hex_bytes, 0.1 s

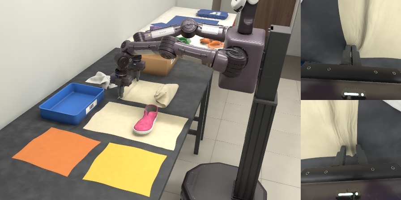R -48 832 1922, 0 100 0, -95 0 30, 24. L -119 832 1679, 0 100 0, 95 0 -31, 3. Base. Camera 845, 3 45 89, 100 -6 0

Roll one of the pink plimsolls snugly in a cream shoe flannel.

800800800800800800C8F800800800800800800F68800800800
